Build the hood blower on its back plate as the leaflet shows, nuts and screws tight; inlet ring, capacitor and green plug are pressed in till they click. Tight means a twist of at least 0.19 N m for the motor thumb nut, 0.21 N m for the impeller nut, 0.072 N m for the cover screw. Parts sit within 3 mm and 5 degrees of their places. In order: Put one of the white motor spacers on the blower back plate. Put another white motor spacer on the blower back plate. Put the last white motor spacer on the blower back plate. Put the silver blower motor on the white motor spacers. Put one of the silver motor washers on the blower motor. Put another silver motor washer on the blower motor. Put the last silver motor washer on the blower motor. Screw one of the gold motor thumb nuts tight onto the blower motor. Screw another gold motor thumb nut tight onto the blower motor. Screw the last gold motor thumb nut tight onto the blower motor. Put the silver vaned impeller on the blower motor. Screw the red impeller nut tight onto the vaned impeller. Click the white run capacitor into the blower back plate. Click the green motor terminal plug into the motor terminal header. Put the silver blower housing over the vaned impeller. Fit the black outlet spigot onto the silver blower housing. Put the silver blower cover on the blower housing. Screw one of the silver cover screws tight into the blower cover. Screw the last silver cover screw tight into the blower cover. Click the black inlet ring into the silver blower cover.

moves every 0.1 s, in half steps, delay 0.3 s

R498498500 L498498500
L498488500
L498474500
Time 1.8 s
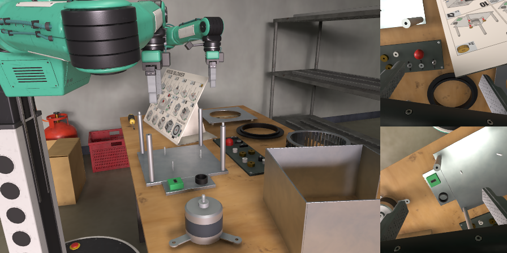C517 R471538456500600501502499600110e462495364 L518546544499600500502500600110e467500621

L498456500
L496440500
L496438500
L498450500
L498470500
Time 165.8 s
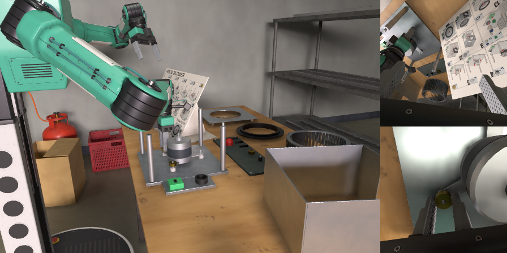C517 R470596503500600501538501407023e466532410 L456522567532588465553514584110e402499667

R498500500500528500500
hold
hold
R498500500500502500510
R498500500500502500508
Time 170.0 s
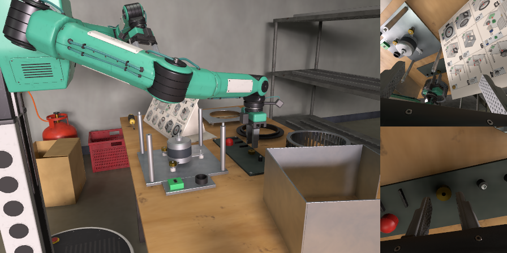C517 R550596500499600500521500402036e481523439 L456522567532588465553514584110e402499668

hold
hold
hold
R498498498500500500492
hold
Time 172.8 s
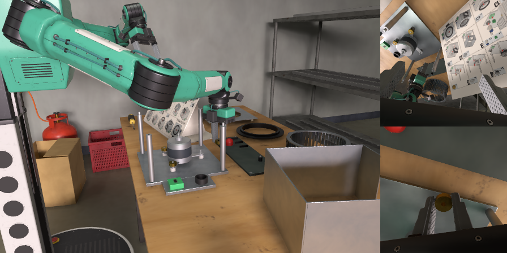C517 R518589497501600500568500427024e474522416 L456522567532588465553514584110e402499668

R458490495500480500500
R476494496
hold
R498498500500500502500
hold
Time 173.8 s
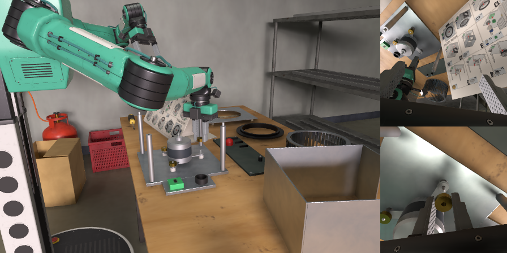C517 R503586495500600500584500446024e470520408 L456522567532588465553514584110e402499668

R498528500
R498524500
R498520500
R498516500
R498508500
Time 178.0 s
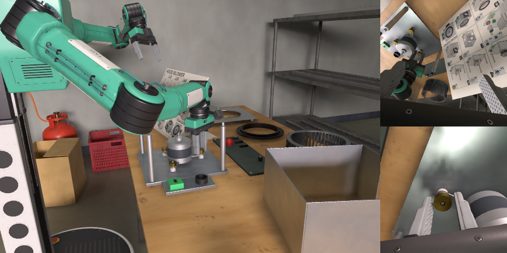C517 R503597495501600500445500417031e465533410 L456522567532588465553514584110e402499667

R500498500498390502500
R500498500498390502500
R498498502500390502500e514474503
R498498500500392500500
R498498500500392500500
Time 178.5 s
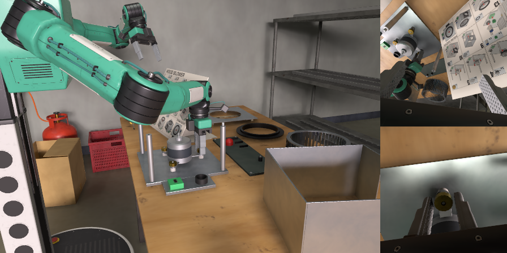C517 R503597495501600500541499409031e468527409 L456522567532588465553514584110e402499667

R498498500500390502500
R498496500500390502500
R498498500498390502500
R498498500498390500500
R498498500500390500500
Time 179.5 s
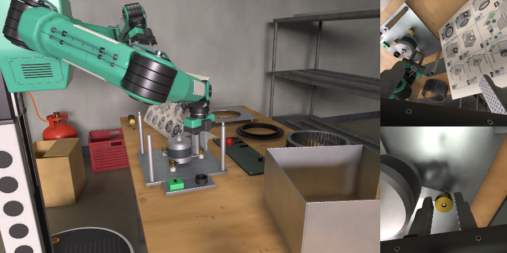C517 R503597495501600500566499575031e473516410 L456522567532588465553514584110e402499667

R498498498500390500500
R498498498498390500500
R498498500498390500500e509482509
R498498500498414502500
R498498500500458500500
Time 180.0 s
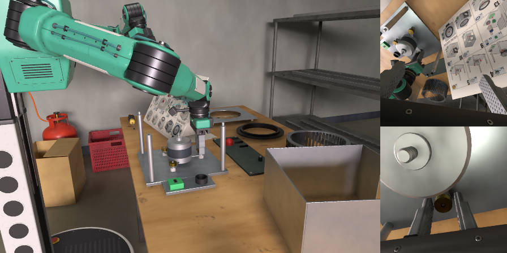C517 R503597495501600500471500596031e474512410 L456522567532588465553514584110e402499667

R498498500500490500500
hold
R498498500500500500500
R498498500
hold
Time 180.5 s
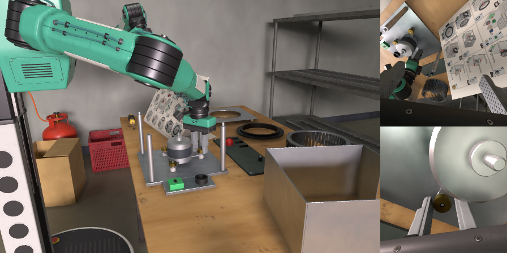C517 R503597495501600500423501564031e476509411 L456522567532588465553514584110e402499668

R500498500500500500492
R502498498
R502498498500524500500
R498498500500568498492
R498498500500600498500
R498498500502612498500
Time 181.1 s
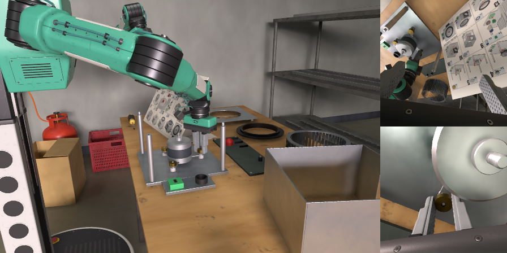C517 R503597495501600500424501565024e476509411 L456522567532588465553514584110e402499668

R498498500502612498500
R498498500500612498492e496514500
R498498500500612498500
R498498500502612498500
R498498500502612498500
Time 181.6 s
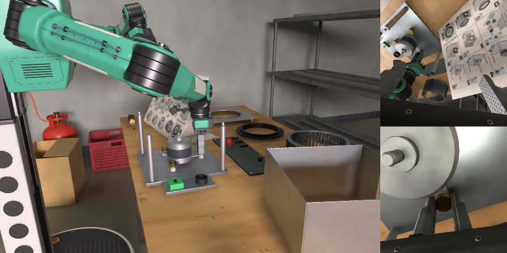C517 R503597495501600500505500600022e474513410 L456522567532588465553514584110e402499668

R498498500500610498500
R498498500500612496500
R498498500500612496500
R498498500502612498500e494514500
R498498500502612498500
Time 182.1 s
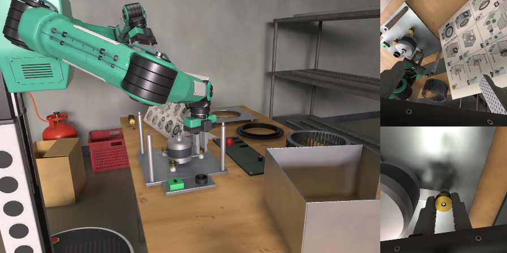C517 R503597495500600499588500548022e472518410 L456522567532588465553514584110e402499668

R498498500502612496500
R498498500500612496500
R498498500500612498500
R498498500500612498500
R498498500500612498500
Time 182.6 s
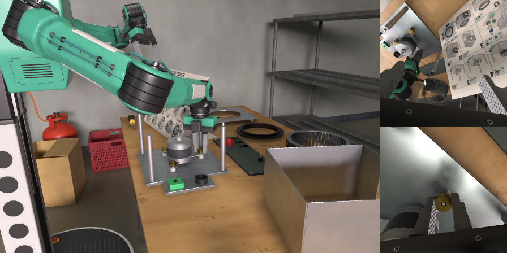C517 R503597495501600500587499450022e470522409 L456522567532588465553514584110e402499667

R498498500500612498500
R498498500500610496500
R498498500500612496500e492518503
R498498500500612498500
R496498500500612498500
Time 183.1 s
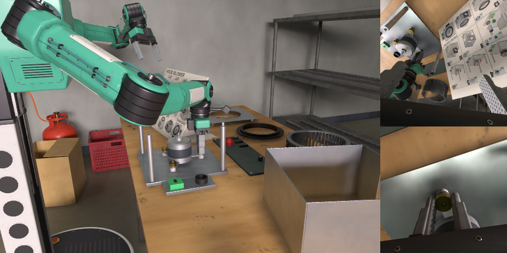C517 R503597495500600500503500400022e467528409 L456522567532588465553514584110e402499667

R496498500502612498500
R496498500502612498500
R496498500502612498500
R496498500502612498500
R498498500500588498500
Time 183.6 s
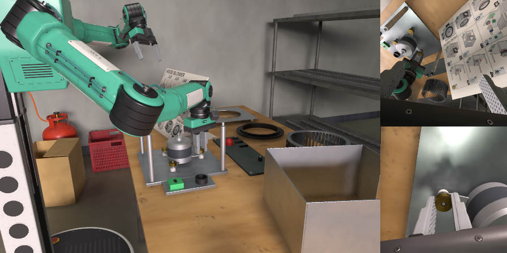C517 R503597495501600500416501446022e464534410 L457522567532588465553514584110e402499667

R498498500500544500500
hold
hold
R498498500500500498510
R496498500500500498509
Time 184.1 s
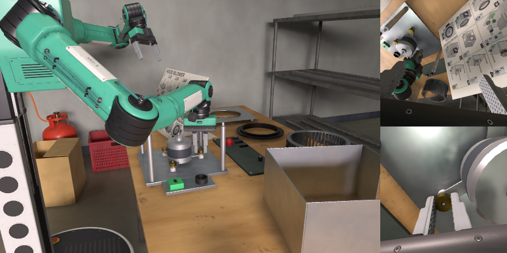C517 R503597495501600500401501513022e461540411 L456522567532588465553514584110e402499668

hold
R498498500
R500498500500492500500
R500498500500454502500
R498498498500414502500
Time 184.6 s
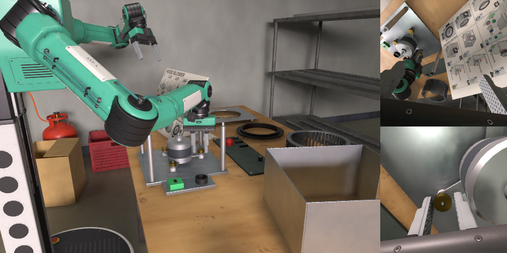C517 R503597495501600500401501513031e460541411 L456522567532588465553514584110e402499667

R498498498500392500500e519468493
R498498500500388500500
R498498500498390502500
R498498500498390502500
R500496500500388500500
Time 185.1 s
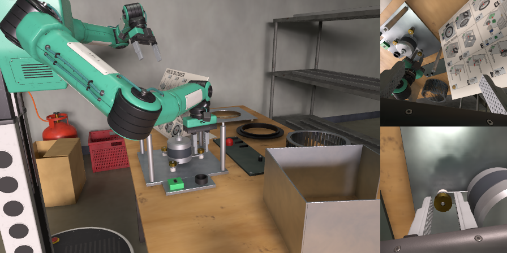C517 R503597494501600500412501452031e463536410 L456522567532588465553514584110e402499667

R498498500500388502500
R498498498500390502500
R498498500500390500500
R498498500500388500500e514474501
R498498500498388502500
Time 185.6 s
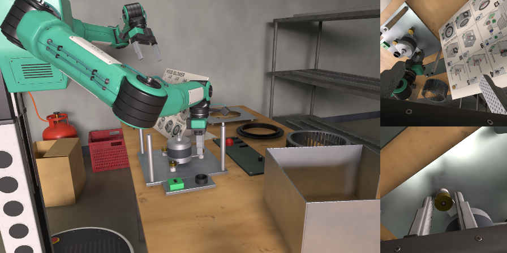C517 R503597495501600500494500400031e466530409 L456522567532588465553514584110e402499668

R500498498498388502500
R498498500500388502500
R498496500500388502500
R498498500500388500500
R500498500500388500500
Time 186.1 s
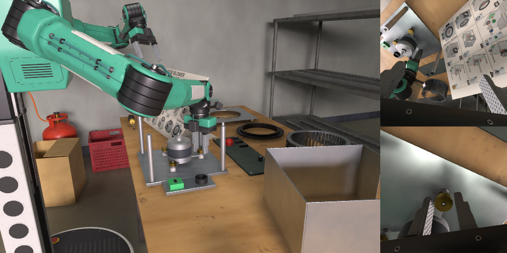C517 R503597495501600499582499443031e469524409 L456522567532588465553514584110e402499667

R498498498498390502500
R498496500498388502500e514476507
R498498500500388502500
R498498500500388502500
R498498500500390502500
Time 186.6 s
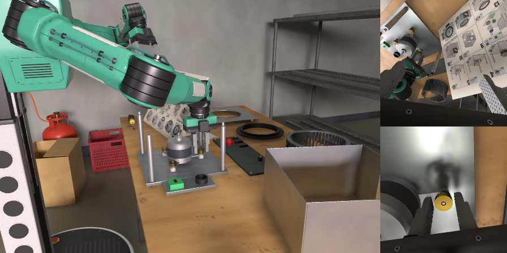C517 R503597495501600499592499540031e471519409 L456522567532588465553514584110e402499667

R498498500498388500500
R500498500498388500500
R498498500498388502500
R498498500500390502500e510480507
R498498500500388502500
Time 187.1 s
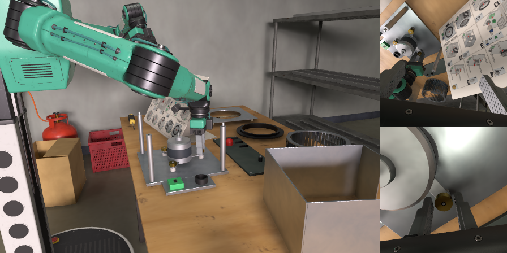C517 R503597495501600500514500599031e474514410 L456522567532588465553514584110e402499667

R498498498498396500500
R498498498498434500500
R498498500500474500500
hold
hold
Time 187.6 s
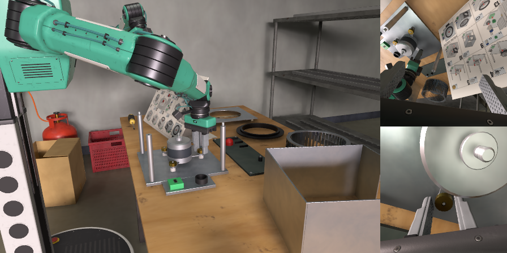C517 R503597494501600500427501568031e476509411 L456522567532588465553514584110e402499667

R498498500500500500492
hold
R498498500500500500492
hold
R498498500500508500492
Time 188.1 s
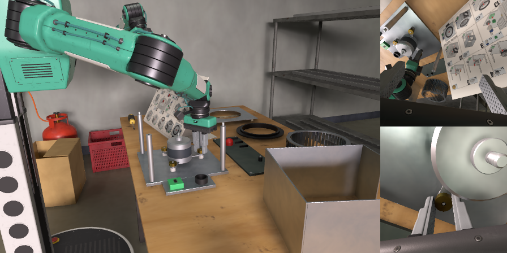C517 R503597495501600500423501564024e476509411 L456522567532588465553514584110e402499668

R498498500500546500500
R498498500500588498500
R498498500502608498500
R498498500502610498500
R498498500502612498500e496514500
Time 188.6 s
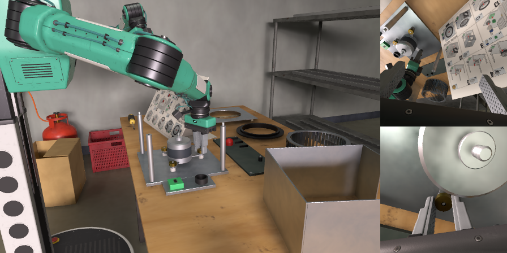C517 R503597495501600499439501580024e476509411 L456522567532588465553514584110e402499668

R498498500500612498500
R498498500500612498500
R498498500502612498500
R498498500502612498500
R498498500502612498500
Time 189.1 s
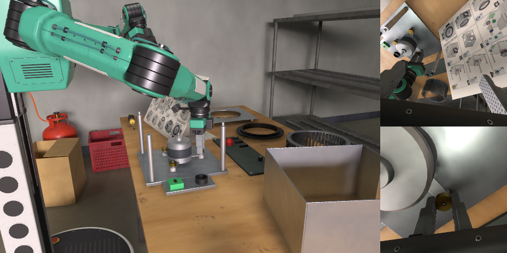C517 R503597495501600499535500594023e474514410 L456522567532588465553514584110e402499667

R498498500502612498500
R498498500502612496500
R498498500500612496500e494516502
R498498500500610498500
R498498500500612498500
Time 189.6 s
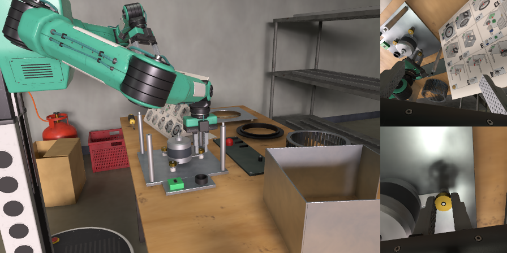C517 R503597495500600500598500518022e472519409 L456522567532588465553514584110e402499668

R498498500500612496500
R498498500500612496500
R498498500500612496500
R498498500502612498500
R498498500502612498500e492518503
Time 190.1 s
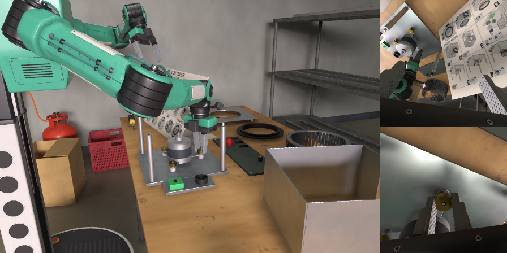C517 R503597495501600500567499426022e469524409 L456522567532588465553514584110e402499668

R498498500500612498500
R498498500500612498500
R498498500500612498500
R498498500500612498500
R498498500502612498500
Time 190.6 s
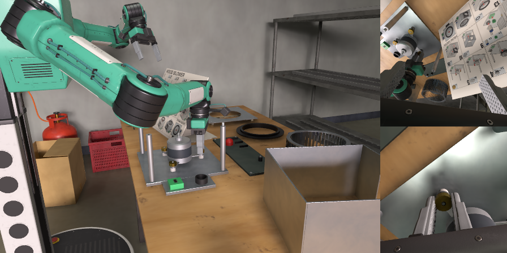C517 R503597495501600500471500404022e466529409 L456522567532588465553514584110e402499668

R498498500502610498500
R498498500500612498500
R498498500500604498500e489522507
R498498500500566498500
R496498500500526498500
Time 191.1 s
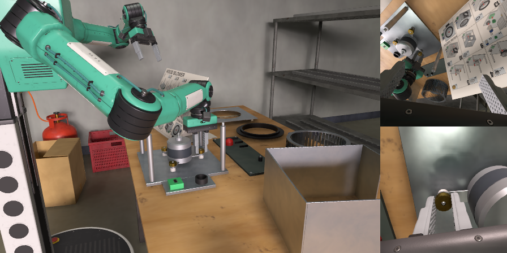C517 R503597495500600500403500474022e463537410 L456522567532588465553514584110e402499668

hold
hold
R498498500500500498510
R498498500500500498509
hold
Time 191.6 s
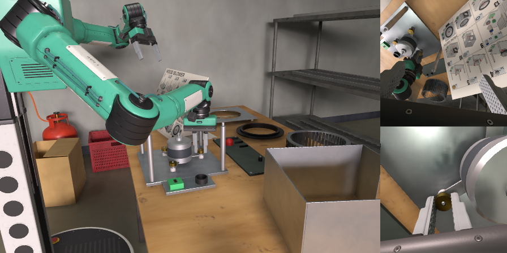C517 R503597495501600500401501514022e461540411 L456522567532588465553514584110e402499668

R498498500500498500500
R498498500500492500500
R498498500500454500500
R498498498500414500500
R498498498500392502500
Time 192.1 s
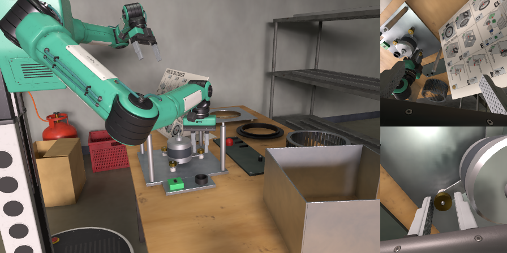C517 R503597495501600500401501514031e461540411 L456522567532588465553514584110e402499668

R498498500498388502500
R500498500498388500500
R498498500500388500500
R498498500500388502500
R498498498498388502500e518472501
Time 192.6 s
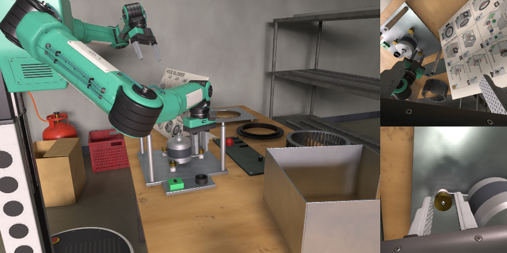C517 R503597495501600500423501436031e464535410 L456522567532588465553514584110e402499668

R500498498498388502500
R498498500500388502500
R498498500500388502500
R498498500500388500500
R498496500500388500500
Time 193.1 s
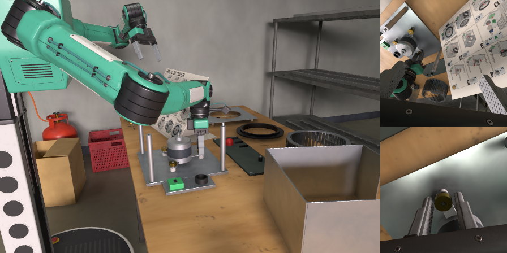C517 R503597494501600499514499401031e467528409 L456522567532588465553514584110e402499667

R498498500500390502500
R498498500498390502500e514476505
R498498500498388502500
R500496500500388502500
R498498498500388502500
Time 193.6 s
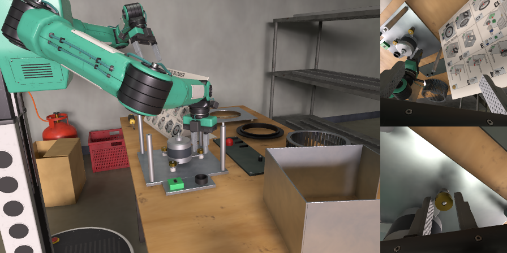C517 R503597495501600500592499460031e470523409 L456522567532588465553514584110e402499668

R498498498500388500500
R498498500500388500500
R498498500498388502500
R498498500498390502500e512478507
R500498500500390502500
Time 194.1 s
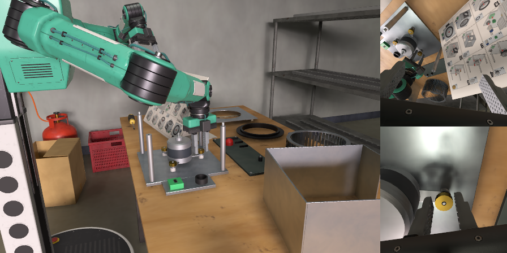C517 R503596495501600500581499558031e472518409 L456522567532588465553514584110e402499667

R500498500500388502500
R498498500498386502500
R498498500498388500500
R498498500500388500500
R498498500500396502500
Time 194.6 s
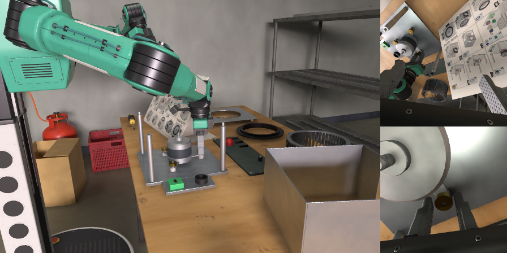C517 R503597495501600500493500600031e474513410 L456522567532588465553514584110e402499668

R498496500498432500500
hold
R498498500500496500500
hold
hold
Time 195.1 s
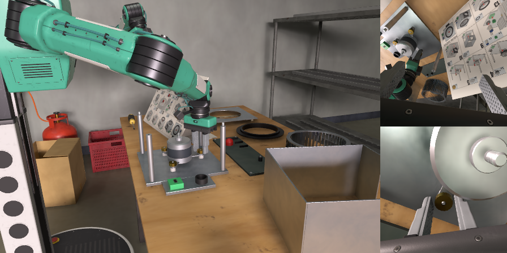C517 R503597495501600500423501564031e476509411 L456522567532588465553514584110e402499668

R498498500500502500492
hold
R498498500500500500492
hold
R498498500500508500492
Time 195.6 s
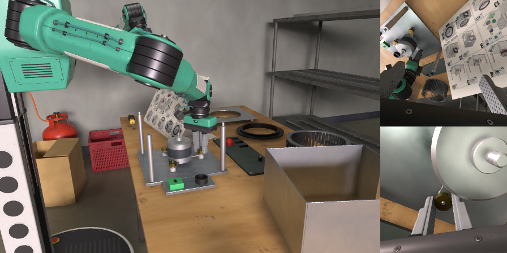C517 R503597495501600500423501564024e476509411 L456522567532588465553514584110e402499668

R498498500500546500500e500502500
R498498500502586498500
R498498500502606498500
R498498500500610498500
R498498500500612498500
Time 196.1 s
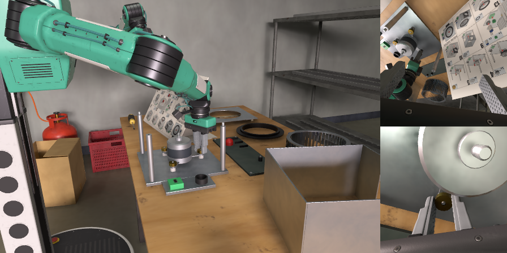C517 R503597495501600500439501579024e476509411 L456522567532588465553514584110e402499668

R498498500502612498500
R498498500502612498500e496512500
R498498500502612498500
R498498500502614498500
R498498500502612498500
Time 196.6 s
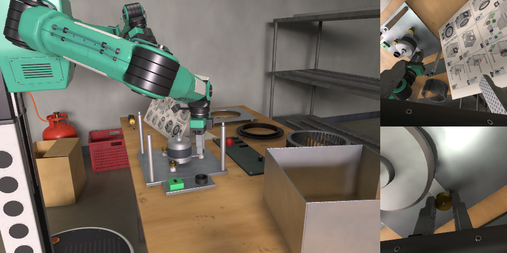C517 R503597495501600500535500594024e474514410 L456522567532588465553514584110e402499667

R498498500502612498500
R498498500502612498500
R498498500502612498492
R498498500500612498500
R498498500500610498500
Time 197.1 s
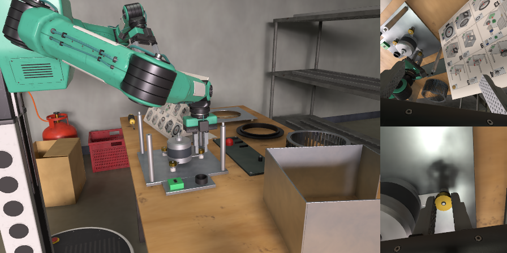C517 R503597495501600500598500519022e472518409 L456522567532588465553514584110e402499668

R498498500500610496500
R498498500500612496500e494516502
R498498500500612498500
R498498500500612498500
R498498500500612498500
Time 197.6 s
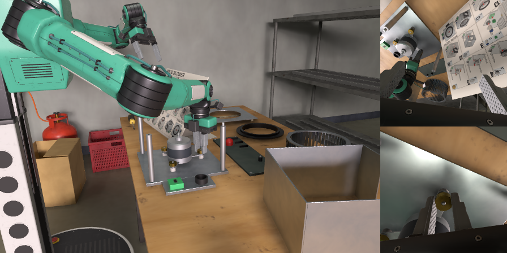C517 R503597495501600500568499426022e469524409 L456522567532588465553514584110e402499668

R498498500500612498500
R498498500502612498500
R498498500502612498500
R498498500500612498500
R498498500500612498500
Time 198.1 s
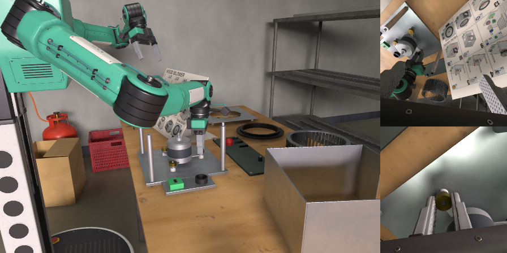C517 R503597495500600500472500404022e467529409 L456522567532588465553514584110e402499667

R498498500500612498500e490522505
R498498500502612498500
R496498500502604496500
R498498500500566498500
R496498500500526500500
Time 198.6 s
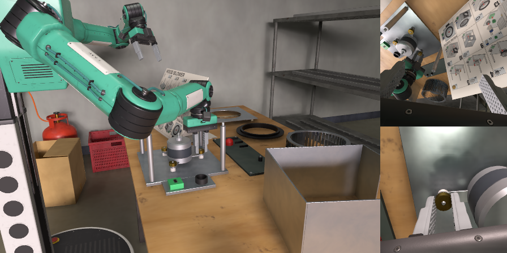C517 R503597495500600500403500474022e463536410 L456522567532588465553514584110e402499667

hold
hold
R498498500500500500510
R498498500500500500509
hold
